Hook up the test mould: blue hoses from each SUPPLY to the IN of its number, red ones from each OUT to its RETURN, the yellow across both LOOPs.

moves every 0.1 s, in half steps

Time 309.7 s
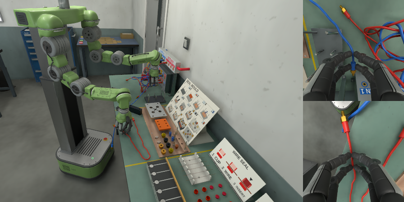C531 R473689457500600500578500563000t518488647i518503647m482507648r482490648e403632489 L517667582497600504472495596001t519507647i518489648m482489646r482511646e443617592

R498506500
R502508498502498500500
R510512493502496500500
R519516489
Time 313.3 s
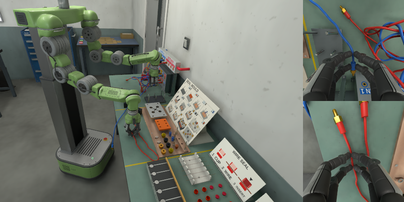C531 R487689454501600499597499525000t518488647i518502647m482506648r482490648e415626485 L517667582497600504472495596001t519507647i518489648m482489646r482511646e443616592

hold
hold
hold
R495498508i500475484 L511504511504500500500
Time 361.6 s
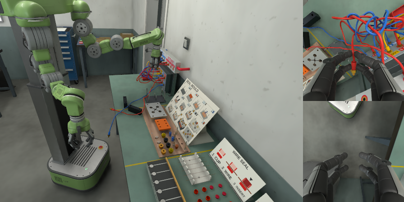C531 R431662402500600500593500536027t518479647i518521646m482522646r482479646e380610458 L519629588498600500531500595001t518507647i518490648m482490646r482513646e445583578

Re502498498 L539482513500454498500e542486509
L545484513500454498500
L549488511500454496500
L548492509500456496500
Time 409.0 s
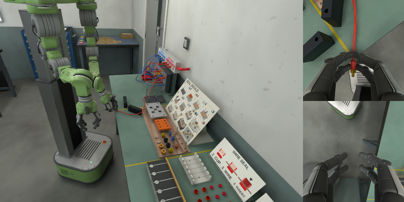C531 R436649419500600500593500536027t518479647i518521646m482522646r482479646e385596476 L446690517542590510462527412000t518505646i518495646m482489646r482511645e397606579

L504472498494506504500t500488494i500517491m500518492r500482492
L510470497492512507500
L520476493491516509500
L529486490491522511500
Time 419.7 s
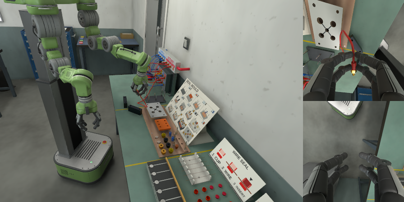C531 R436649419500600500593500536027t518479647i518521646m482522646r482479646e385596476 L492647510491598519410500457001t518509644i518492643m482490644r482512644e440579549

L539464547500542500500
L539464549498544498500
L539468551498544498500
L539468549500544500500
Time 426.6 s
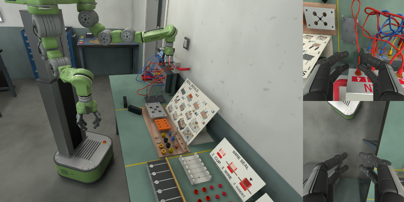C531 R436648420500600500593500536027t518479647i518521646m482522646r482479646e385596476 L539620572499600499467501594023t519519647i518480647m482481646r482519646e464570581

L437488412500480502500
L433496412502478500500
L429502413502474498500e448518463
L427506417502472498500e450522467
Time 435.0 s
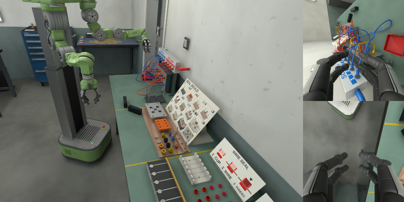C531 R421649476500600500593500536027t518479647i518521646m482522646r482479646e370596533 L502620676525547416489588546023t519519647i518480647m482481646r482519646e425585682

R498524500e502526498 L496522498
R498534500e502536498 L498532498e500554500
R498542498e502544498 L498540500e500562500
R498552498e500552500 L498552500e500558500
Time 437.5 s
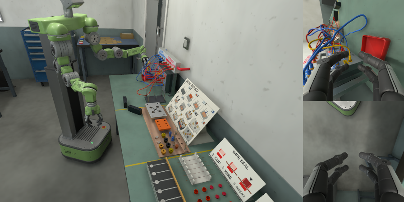C531 R421693476500600500593500536027t518479647i518521646m482522646r482479646e370641533 L501664676525547416489588546023t519519647i518480647m482481646r482519646e424632682

L513504485
L524510473
L532514464
L537516458
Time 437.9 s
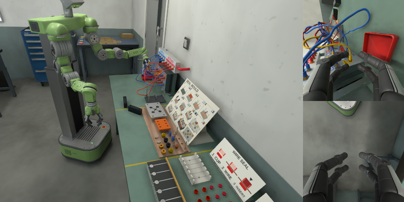C531 R421693476500600500593500536027t518479647i518521646m482522646r482479646e370641533 L507667671525547416489588546023t519519647i518480647m482481646r482519646e427634680

L539516456
L537514458
L530512462500498498500
L522512467
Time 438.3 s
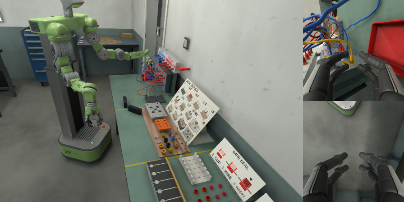C531 R421693476500600500593500536027t518479647i518521646m482522646r482479646e370641533 L515670662525547415490588546023t519519647i518480647m482481646r482519646e432635677

L514510475
L507506482
hold
L498500498
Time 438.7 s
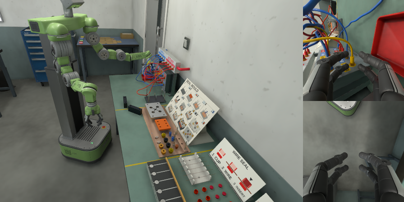C531 R421693476500600500593500536027t518479647i518521646m482522646r482479646e370641533 L518672658526547416490588546023t519519647i518480647m482481646r482519646e433636675

hold
hold
L501504488
L503508478498500500500
L506510474496500498500
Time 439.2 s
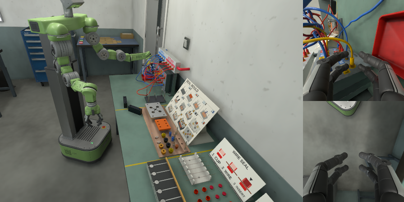C531 R421693476500600500593500536027t518479647i518521646m482522646r482479646e370641533 L518673656526547415490588546023t519519647i518480647m482481646r482519646e433637674

L508508472496500498500
L506510472492500497500
L506510474488500497500
L504508476484500497500
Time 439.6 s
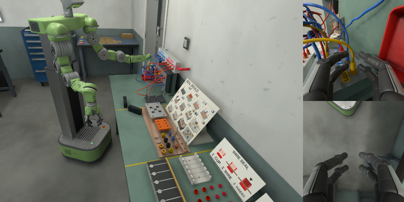C531 R421693476500600500593500536027t518479647i518521646m482522646r482479646e370641533 L520676650526541413491591540023t519519647i518480647m482481646r482519646e434639672

L504504474482500497500
L506502474482500495500
L506502472480500495500
L506502470480500495500t500501500
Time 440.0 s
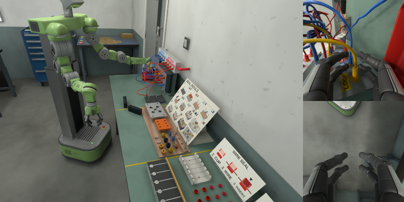C531 R421693477500600500593500536027t518479647i518521646m482522646r482479646e370641533 L522676645528528408494596527021t519518647i518480647m482483646r482519646e436640672

L506504466482502497500
L507508460482502497500t500502500m500495501
L509510456482500497500m500493501
L507512456m500491501
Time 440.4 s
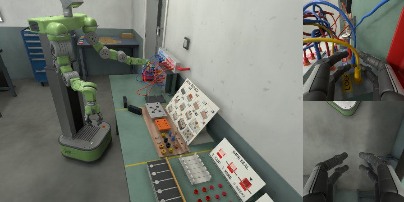C531 R421693478500600500593500536027t518479647i518521646m482522646r482479646e370641533 L522674644529520406495598520022t519518647i518480647m482487646r482519646e437640672

L507512458488502497500m500489501
Lm500488502
Lt500503500m500486502
L507512460m500485502
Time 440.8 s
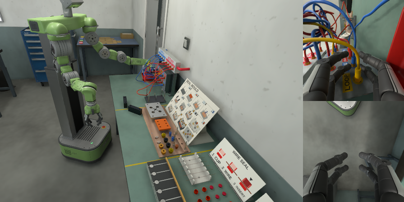C531 R420693477500600500593500536027t518479647i518521646m482522646r482479646e370641533 L522674644529520407495598520022t519518647i518480647m482487646r482519646e437640672

L502512470494504498500m500484501
L499510484498504500500m500483501
L496506498504504500500t500505500m500483501
L493502510512504501500t500508501m500483501
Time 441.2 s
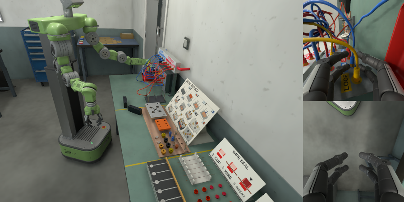C531 R420693476500600500593500536027t518479647i518521646m482522646r482479646e370641533 L522675644529523407494597522018t519515646i518480647m482484646r482519646e437640672

L491498519522502503500
L488494525530502506500t499509502m500487501
L486484529532502506500m500492500
L484478533528500506500t499500500m500496500
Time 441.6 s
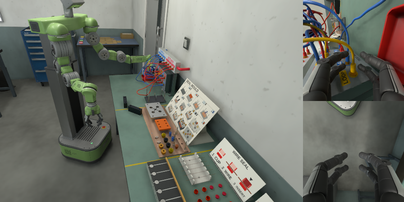C531 R421693476500600500593500536027t518479647i518521646m482522646r482479646e370641533 L521676649526540412490592539027t518523647i518480647m482472647r482519646e434639672

L477478539520500505500t500496499m500499500
L468484538512500507500m500502500
L450496523t501497500m500508500
L439504506m500510500
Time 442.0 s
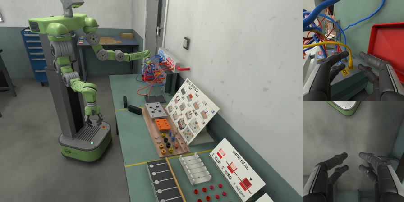C531 R421693476500600500593500536027t518479647i518521646m482522646r482479646e370641533 L513673658524552418485585550024t518520646i518480647m482472647r482519646e429638673

L444506496500502500500
L458504493
L478502497
hold
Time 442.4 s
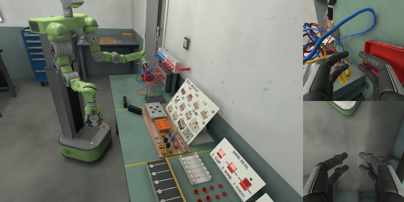C531 R421693476500600500593500536027t518479647i518521646m482522646r482479646e370641533 L504674657524552418486585550023t519520647i518480647m482480647r482519646e422642670

hold
hold
hold
L494510498
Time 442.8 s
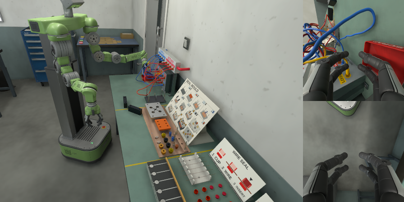C531 R421693476500600500593500536027t518479647i518521646m482522646r482479646e370641533 L504674657524552418486585550023t519520647i518480647m482480647r482519646e422642671

L492524497
L490530497
L488528497
L482518495
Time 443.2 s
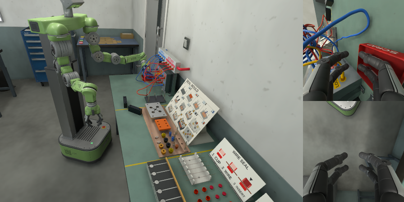C531 R421693476500600500593500536027t518479647i518521646m482522646r482479646e370641533 L503680657524552418486585550023t519520647i518480647m482480647r482519646e421645670

L476508494
L472500492
L472498492
L474498492
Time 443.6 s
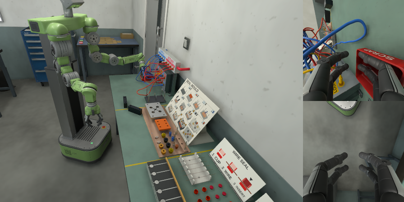C531 R421693476500600500593500536027t518479647i518521646m482522646r482479646e370641533 L497681655524552418486585550023t519520647i518480647m482480647r482519646e416647668

L474500492
L476498494
L480492495
L494482498
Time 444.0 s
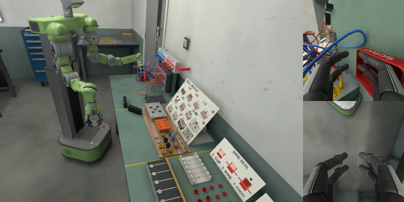C531 R421693476500600500593500536027t518479647i518521646m482522646r482479646e370641533 L493681654524552418486585550023t519520647i518480647m482480647r482519646e411648665

L510472503
L522466507
L529466512496500500500
L545476517490500495500
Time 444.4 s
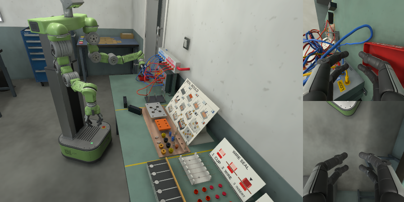C531 R421693476500600500593500536027t518479647i518521646m482522646r482479646e370641533 L497674655524551418486586549023t519520647i518480647m482480647r482519646e416644668

L557490520486500493500
L563496522484500493500
L561498524484500493500
L547498519488498495500
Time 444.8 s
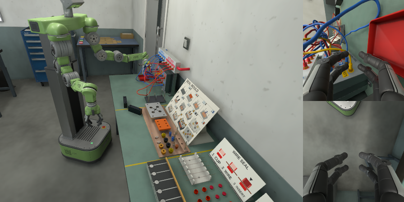C531 R421693476500600500593500536027t518479647i518521646m482522646r482479646e370641533 L511673660525540412491592539023t519520647i518480647m482480647r482519646e429639676

L533496512492498495500
L516496505
L502498502500498498500
hold
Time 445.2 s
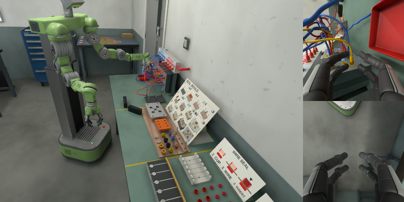C531 R421693476500600500593500536027t518479647i518521646m482522646r482479646e370641533 L515673661526536411492593535023t519520647i518480647m482480647r482519646e433636679

L498498500
L500498498
L500500494496500500500
L503502492494500498500
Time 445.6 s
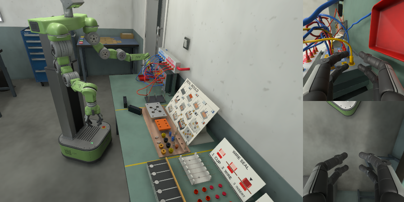C531 R421693476500600500593500536027t518479647i518521646m482522646r482479646e370641533 L515673661527536411492593535023t519520647i518480647m482480647r482519646e434636679

L503504492494500498500
L503502490492500497500
L503502490492500497500
L505504490494500498500
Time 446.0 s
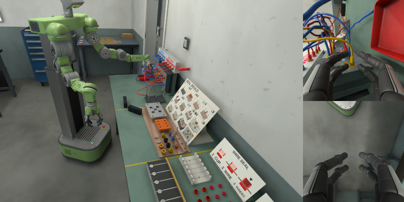C531 R421693476500600500593500536027t518479647i518521646m482522646r482479646e370641533 L517674659527530408494595529023t519520647i518480647m482480647r482519646e435637679

L503504490494500498500
L503502490492500497500
L501502488492500497500
L501500488494500498500
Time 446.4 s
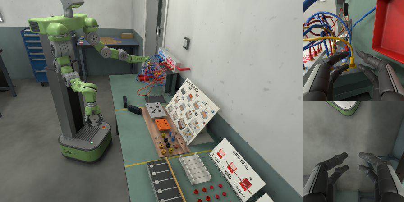C531 R421693476500600500593500536027t518479647i518521646m482522646r482479646e370641533 L518675657527524407496597524023t519520647i518480647m482480647r482519646e436637679

L501502490494500500500
L501502490492500497500
L501502490492500497500
L501502488494500498500
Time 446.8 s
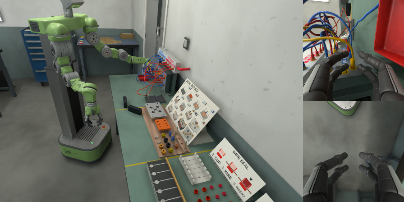C531 R421693476500600500593500536027t518479647i518521646m482522646r482479646e370641533 L519675655527519406497598519023t519520647i518480647m482480647r482519646e438637679

L503500488494500498500
L501500488494500500500e504508496
L501500490494500498500
L501500488494500498500
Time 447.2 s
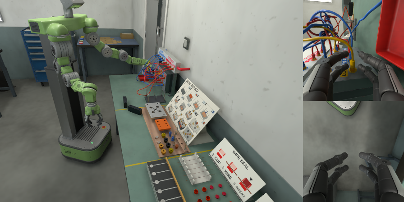C531 R421693476500600500593500536027t518479647i518521646m482522646r482479646e370642533 L519676652528514405498599514023t519520647i518480647m482480647r482519646e439638678

L501500488494500498500
L499502488
L501498490496500500500
L501498488496500500500
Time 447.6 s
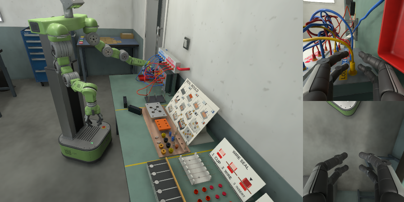C531 R421693476500600500593500536027t518479647i518521646m482522646r482479646e370642533 L520676650528510404499599510023t519520647i518480647m482480647r482519646e440637678

L501500488
L499500488498500498500
L499500488496500498500
L501500488
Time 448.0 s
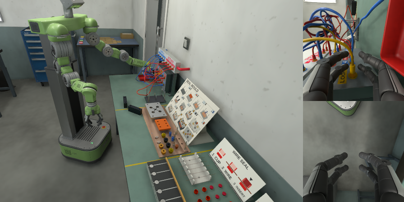C531 R421693476500600500593500536027t518479647i518521646m482522646r482479646e370642533 L521677648528508404500600509023t519520647i518480647m482480647r482519646e441638677

L501498490
L499498488
L501498488498500500500
L501498488
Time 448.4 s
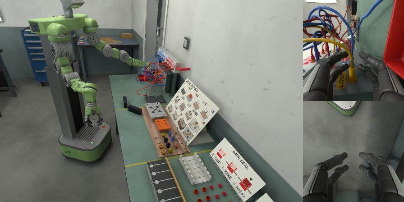C531 R421693476500600500593500536027t518479647i518521646m482522646r482479646e370642533 L522677645528507404500600507023t519520647i518480647m482480647r482519646e442638676

L501496490
L499498488
L499498488
L501498488
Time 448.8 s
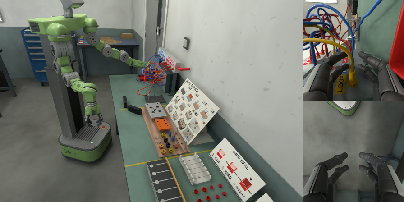C531 R421693476500600500593500536027t518479647i518521646m482522646r482479646e370642533 L522677643528507404500600507023t519520647i518480647m482480647r482519646e441639674

L501496488498500502500
L501498488
L501498490
L499496490
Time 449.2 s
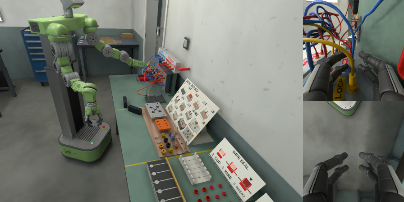C531 R421693476500600500593500536027t518479647i518521646m482522646r482479646e370642533 L523677640528506404499600506023t519520647i518480647m482480647r482519646e442639673

L499496488
L499496488
L501496490
hold
